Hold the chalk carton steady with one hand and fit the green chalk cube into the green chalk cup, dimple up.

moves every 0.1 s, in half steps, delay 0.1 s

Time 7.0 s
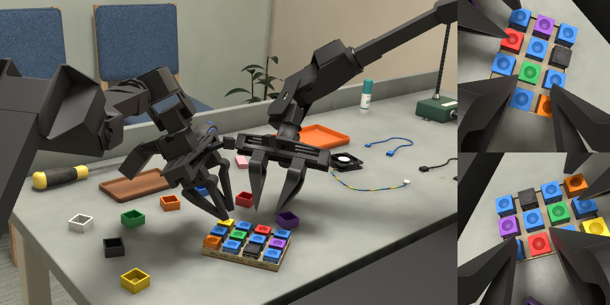C522 R520602436478576439408505539029 L504600432551585485475498403029

hold
hold
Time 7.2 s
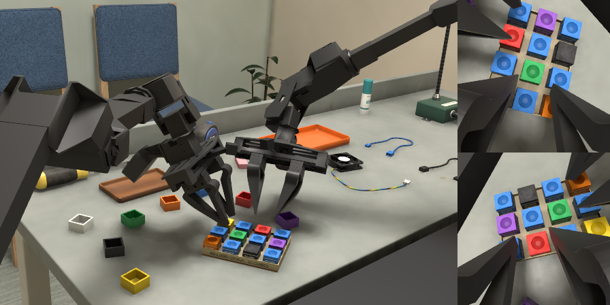C522 R520603436480577439407505537029 L505602433550585483472497404029

L505484505
hold
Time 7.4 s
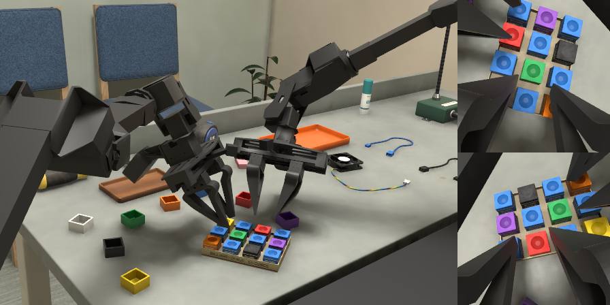C522 R520603436480577439407505537029 L504602433550585482472497404029

hold
R494496501500500502500 L507470504506500499500
R501508504500502500500 L513450503510502498500
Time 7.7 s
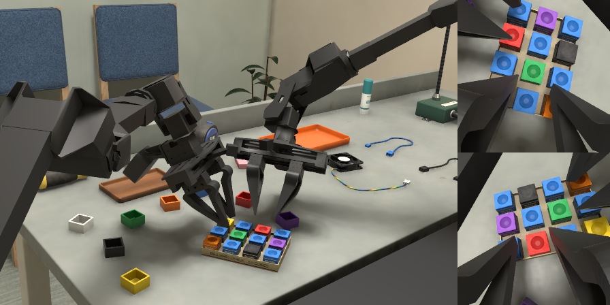C522 R520603436480577439407505537029 L505602433549585482472497404029

R502516508 L519442502511502495500
R502522510 L527440500513502495500
